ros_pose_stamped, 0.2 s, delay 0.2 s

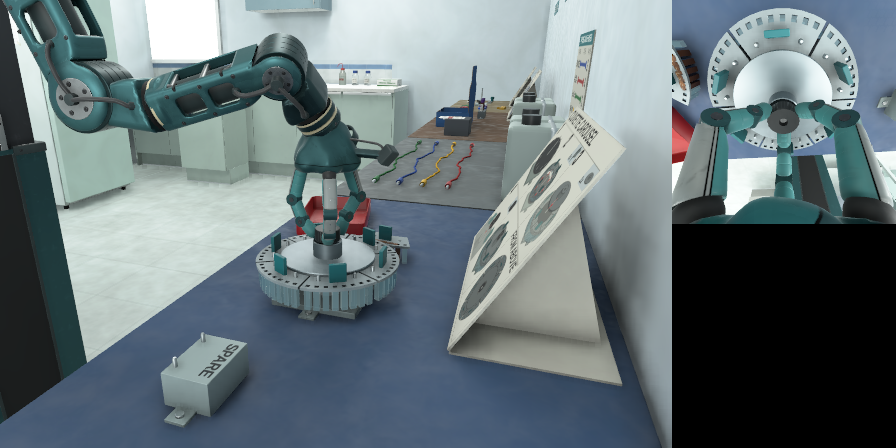R 472 175 104, -1 -1 -100, -45 -89 1, 30, tips 0 -25 150, 20 12 151, -19 11 151. Camera 797 -429 350, -43 84 -33, 89 45 0
pose: {position: {x: 0.4717, y: 0.1754, z: 0.1040}, orientation: {x: 0.973, y: -0.231, z: -0.002, w: 0.004}}
gripper: {position: 0.0303}
thumb: {thumb_x: 0.0000, thumb_y: -0.0247, thumb_z: 0.1502}
index: {index_x: 0.0204, index_y: 0.0118, index_z: 0.1512}
middle: {middle_x: -0.0192, middle_y: 0.0111, middle_z: 0.1515}

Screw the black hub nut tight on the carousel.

pose: {position: {x: 0.4728, y: 0.1757, z: 0.1056}, orientation: {x: 0.894, y: -0.448, z: 0.003, w: 0.001}}
gripper: {position: 0.0341}
thumb: {thumb_x: 0.0000, thumb_y: -0.0278, thumb_z: 0.1507}
index: {index_x: 0.0224, index_y: 0.0133, index_z: 0.1517}
middle: {middle_x: -0.0212, middle_y: 0.0126, middle_z: 0.1521}
